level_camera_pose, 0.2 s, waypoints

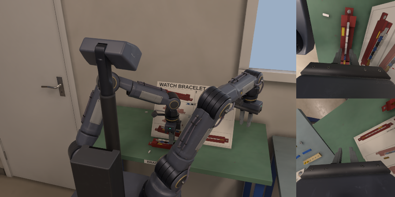R 422 706 1072, 0 100 0, -76 0 66, 23. L 93 839 1135, 0 100 0, 29 0 96, 23. Base. Camera 887, -2 47 88, 100 3 0
R606677518500600500424500566023 L523710534500600500529500596023 B500500500

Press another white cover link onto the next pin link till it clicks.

hold
